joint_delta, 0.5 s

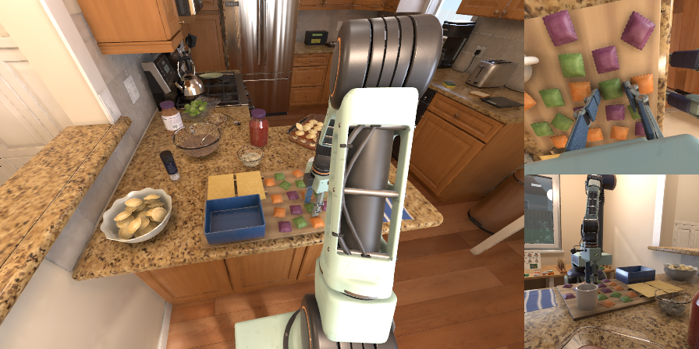R joints 11 28 -10 116 8 37 57, 439 -141 948, 0 1 -100, -99 -11 0, 54. Torso joints 412. Base. Camera 2 122 1553, 72 -12 -68, -16 -99 0

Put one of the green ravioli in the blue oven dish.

R500500499500501500502486 B500500500
